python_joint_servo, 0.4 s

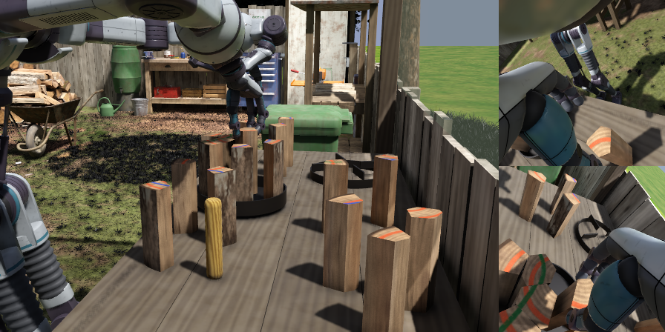R joints 107 29 -109 114 63 -45 48, 585 106 1077, 0 -1 -100, 64 77 0, 45, tips 22 22 153, 31 87 154, 5 89 154. L joints 87 62 -76 76 114 -114 -122, 597 503 1117, 1 0 -100, 79 61 0, 91, tips 22 -2 153, 30 -113 154, 6 -114 154. Torso joints 560. Base. Camera 563 -1286 1344, 2 97 -26, 100 -2 -1
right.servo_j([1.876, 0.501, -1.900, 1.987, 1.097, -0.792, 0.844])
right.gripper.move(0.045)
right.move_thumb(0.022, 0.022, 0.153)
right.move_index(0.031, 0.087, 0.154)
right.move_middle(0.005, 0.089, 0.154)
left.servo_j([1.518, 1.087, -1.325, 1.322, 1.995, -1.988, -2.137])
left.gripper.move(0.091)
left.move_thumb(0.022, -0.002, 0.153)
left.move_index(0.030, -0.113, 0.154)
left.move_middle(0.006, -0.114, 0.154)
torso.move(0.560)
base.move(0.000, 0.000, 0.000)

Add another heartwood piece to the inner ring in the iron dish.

right.servo_j([1.868, 0.528, -1.901, 2.034, 1.062, -0.806, 0.872])
right.gripper.move(0.031)
right.move_thumb(0.025, 0.058, 0.144)
right.move_index(0.030, 0.065, 0.148)
right.move_middle(0.006, 0.075, 0.150)
left.servo_j([1.518, 1.088, -1.325, 1.323, 1.995, -1.988, -2.136])
